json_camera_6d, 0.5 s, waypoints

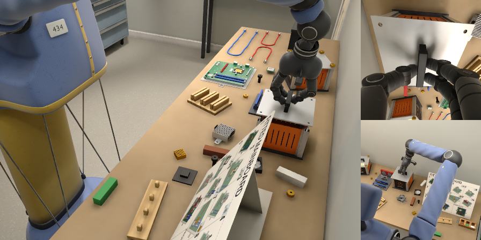R 339 -72 963, 6 60 79, -93 -25 26, 9, tips 0 -16 176, 15 16 178, -15 16 178. Base. Camera 662, 1 -82 -57
{"arm": {"position": [0.339, -0.072, 0.963], "rotation": [-0.360, 0.755, -0.549, -0.931, -0.254, 0.262], "gripper": 0.009, "thumb": [0.000, -0.016, 0.176], "index": [0.015, 0.016, 0.178], "middle": [-0.015, 0.016, 0.178]}, "base": [0.000, 0.000, 0.000]}

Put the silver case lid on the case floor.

{"arm": {"position": [0.340, -0.063, 0.968], "rotation": [-0.358, 0.748, -0.559, -0.932, -0.243, 0.270], "gripper": 0.000, "thumb": [0.000, 0.003, 0.167], "index": [0.015, 0.002, 0.172], "middle": [-0.015, 0.000, 0.171]}, "base": [0.000, 0.000, 0.000]}
